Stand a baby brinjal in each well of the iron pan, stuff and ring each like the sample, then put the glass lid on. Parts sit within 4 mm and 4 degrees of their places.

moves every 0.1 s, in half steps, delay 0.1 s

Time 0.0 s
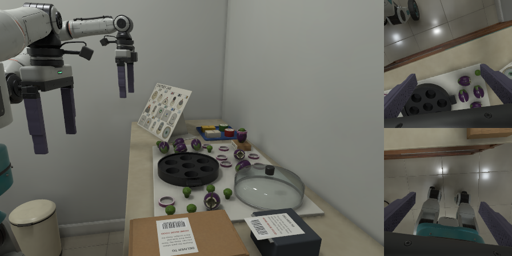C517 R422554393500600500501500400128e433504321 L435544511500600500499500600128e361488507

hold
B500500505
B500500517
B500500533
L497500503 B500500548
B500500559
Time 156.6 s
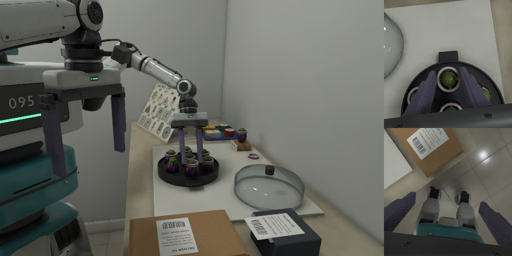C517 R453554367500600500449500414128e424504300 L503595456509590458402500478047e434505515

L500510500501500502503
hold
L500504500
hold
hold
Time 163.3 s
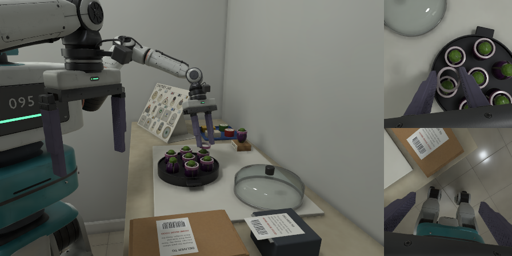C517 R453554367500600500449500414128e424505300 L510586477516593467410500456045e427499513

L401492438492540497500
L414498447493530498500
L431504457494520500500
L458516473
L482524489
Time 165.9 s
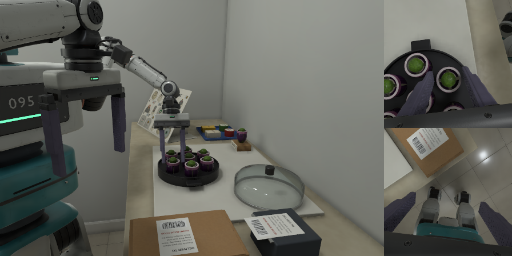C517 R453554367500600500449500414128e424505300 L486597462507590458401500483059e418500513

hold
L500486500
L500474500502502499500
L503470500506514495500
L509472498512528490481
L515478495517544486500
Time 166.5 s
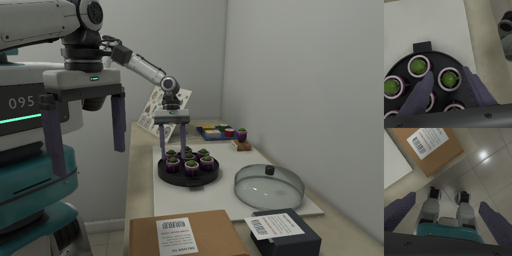C517 R453554367500600500449500414128e424504300 L486591462507592461401503490059e417499512

L519486494522558483500
L524490495525564483500e548514509
L527494495524566485500
L529496494521566487500
L528498492522566492500
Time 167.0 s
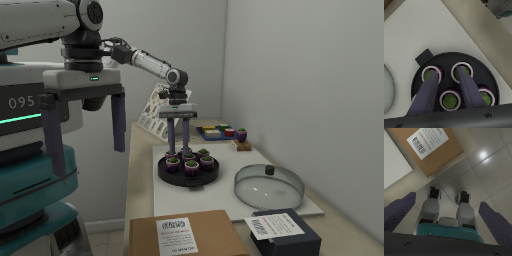C517 R453554367500600500449500414128e424504300 L492588461504597478413514548040e430502514

L526500493523566493500
L527502495522564494500
L524502495517556498500
L520502496514546501500
L517502496510532499500
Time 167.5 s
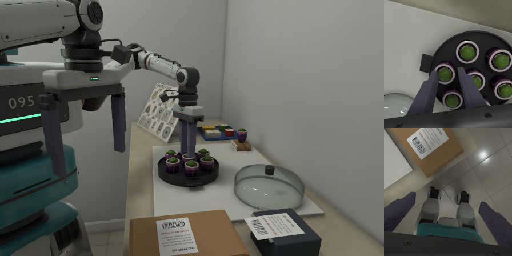C517 R453554367500600500449500414128e424504300 L499588459500600496456504589040e447509513

L515502495506520500500
L509500498503510500500
L504500499
hold
hold
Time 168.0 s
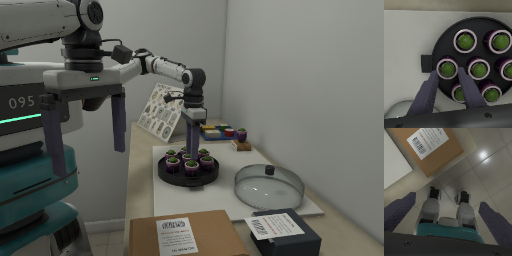C517 R453554367500600500449500414128e424504300 L502588458500600500468500595040e451511513

L500514500
L500526497
L500530497
L500526497
L500518500
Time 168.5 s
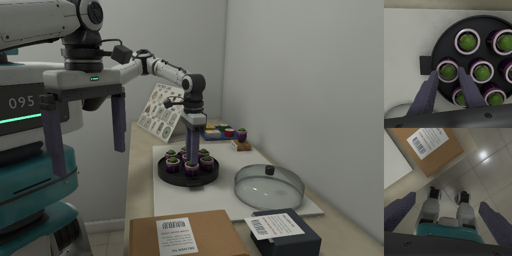C517 R453554367500600500449500414128e424504300 L502594458500600500468500595040e453512512

L498512504
L500506503
L500504500
hold
hold
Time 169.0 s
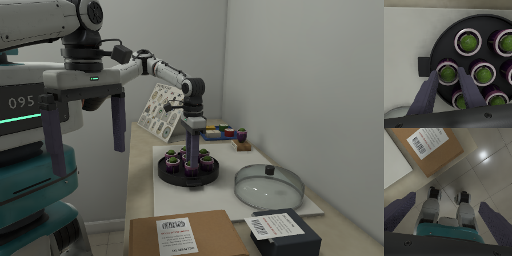C517 R453554367500600500449500414128e424504300 L502596458500600500468500595040e452512512

L500500500
L500494500
L500484500
L500476500
L500470500
L500468500
L500478500
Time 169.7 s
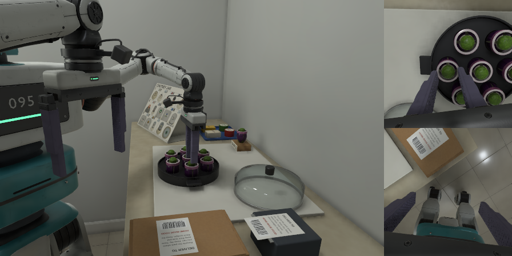C517 R453554367500600500449500414128e424504300 L502590458500600500468500595040e451511512

hold
hold
hold
L528498492500498500510
L559496483500494500500
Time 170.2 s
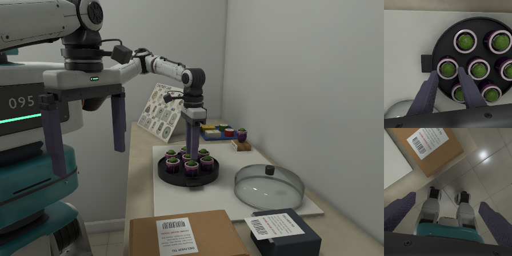C517 R453554367500600500449500414128e424504300 L504588457500600500467500595040e453512512

L594496474500488500500
L617492470502482499500
L626492468502476499500e613640423
L627492464500474500500
L629488460500476497500e594548392
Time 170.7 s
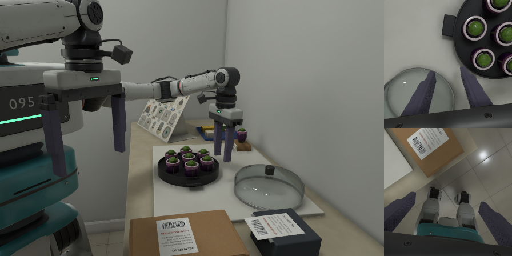C517 R453554367500600500448500414128e424505300 L532586450499600499453500588050e475538501

L626490462502478499500e578494398
L614490470502480496500e565474407
L598490476503484495500e547478414
L572492483503490495500e533480432
L549494489
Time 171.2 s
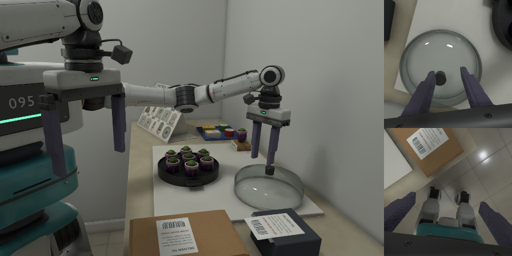C517 R453554367500600500448500414128e424505300 L562584440498600500437499578050e497539469

L527496498
hold
hold
hold
L500512500
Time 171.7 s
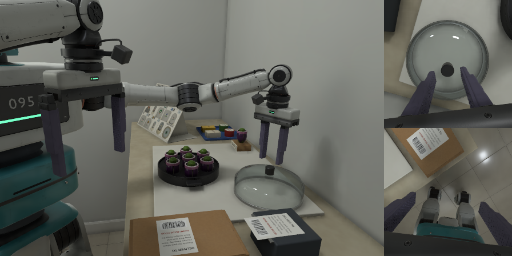C517 R453554367500600500449500414128e424505300 L565583440500600500437500578050e499538466

L503524500
L503530500
L502534499
L500530500
L500522500500500500468
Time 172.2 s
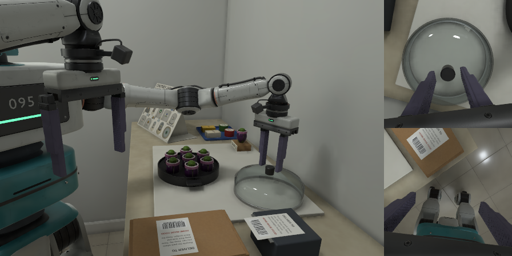C517 R453554367500600500449500414128e424505300 L566591440500600500437500578050e498542467

L500514500
L500508500
hold
hold
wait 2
L500486500
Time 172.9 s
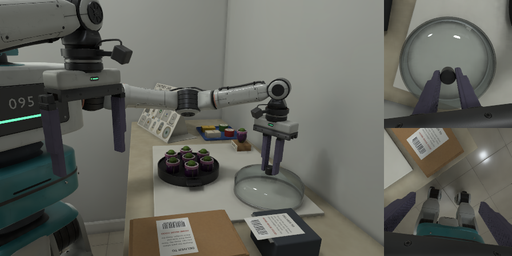C517 R453554367500600500448500414128e424505300 L566593440500600500437500578029e498542467

L500468500
L493442501
L482420507499500498500
L465418520e486468542
L444430530e476470563
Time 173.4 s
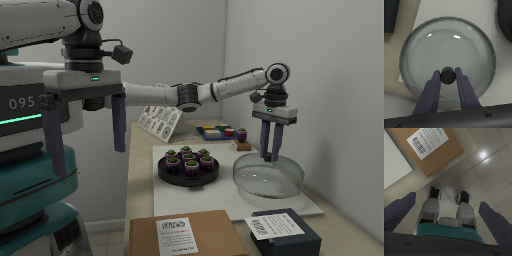C517 R453554367500600500449500414128e424505300 L562578442501600500437500578029e497537471

L429450537e463480577
L420468542e456492578
L415482545e447496580
L413490546e441492578
L413496546e435486575
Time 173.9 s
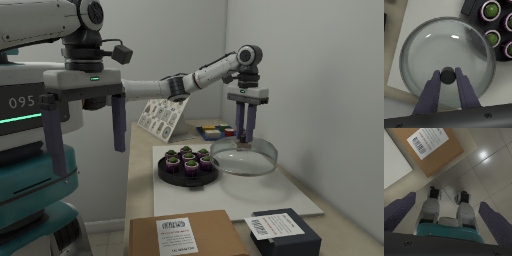C517 R453554367500600500448500414128e424505300 L541570454501600500437501578029e484534493

L415498545
L415498545
L413496546
L413496546
L415498545
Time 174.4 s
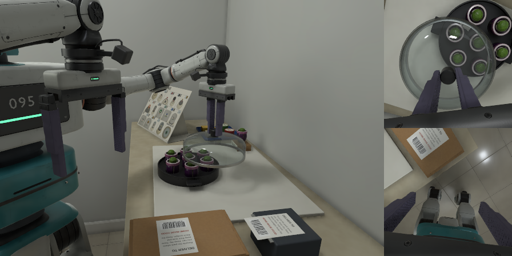C517 R453554367500600500449500414128e424505300 L517570467501600500437501578029e461527511

L419498541
L425498539
L444498530e431474515
L465498520e451478508
L482498510
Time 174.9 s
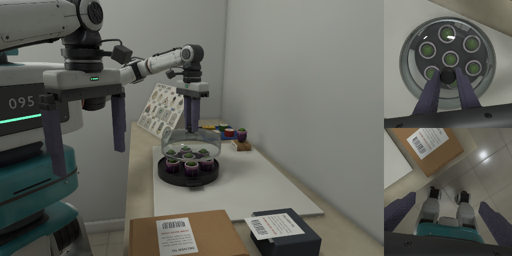C517 R453554367500600500448500414128e424505300 L500570476501600500437500578029e439520518

hold
hold
L503520500
L501542502
L500552500
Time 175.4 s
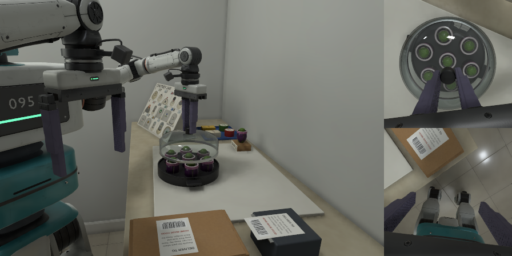C517 R453554367500600500449500414128e424505300 L500573476500600500437500578029e438519518

L500550500
L500540500
L499528498
L500516500
L498510501498500501517
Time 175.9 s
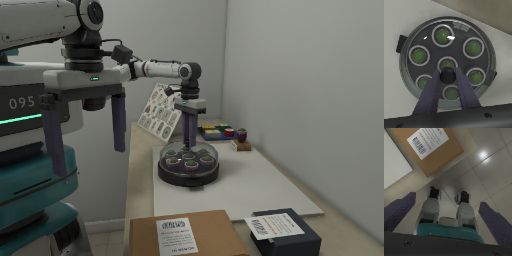C517 R453554367500600500449500414128e424505300 L500585476500600500437500578029e436519518

L500504500
L500500500
L500500500
hold
hold
hold
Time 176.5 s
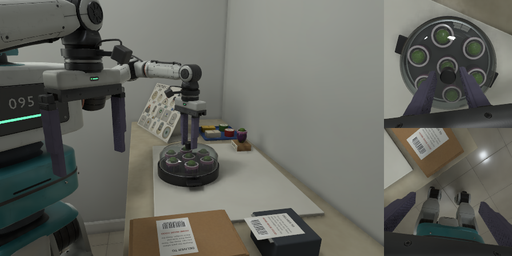C517 R453554367500600500449500414128e424505300 L500586476500600499437500578046e436518518

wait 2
L500488500
L499472498
L486454493
L473440487e491506502
L451432477e483500502
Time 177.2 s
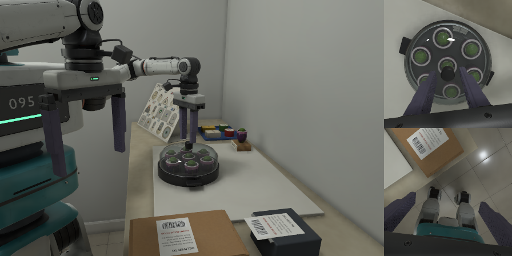C517 R453554367500600500448500414128e424505300 L496576475500600500437501578046e435519518

L433432468e467476499
L431442470e458456494
L442456473e458448488
L459470480e468458488
L473480487e481478493
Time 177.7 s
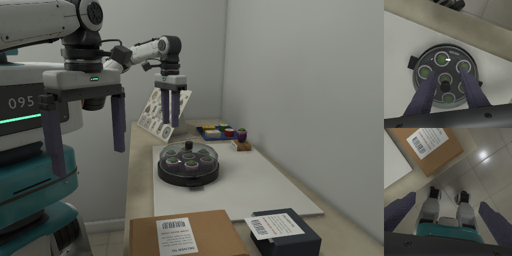C517 R453554367500600500449500414128e424505300 L481562468501600500437500578046e425509517

L488492492e492490497
L497498497
L500500500
hold
hold
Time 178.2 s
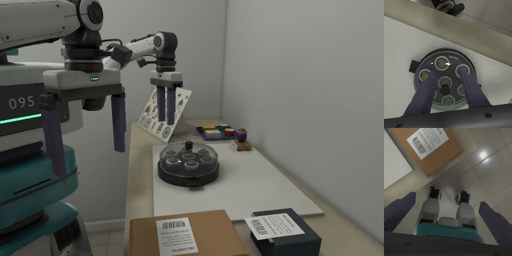C517 R453554367500600500449500414128e424505300 L479561467500600500437500578046e424508516

hold
hold
hold
hold
hold
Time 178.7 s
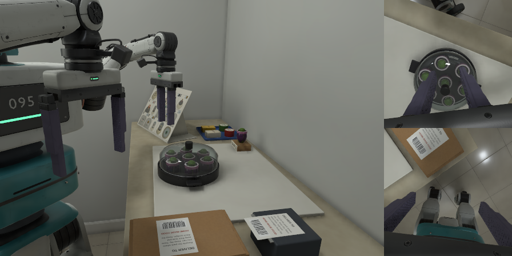C517 R453554367500600500449500414128e424505300 L479561467500600499437500578046e424508516

done
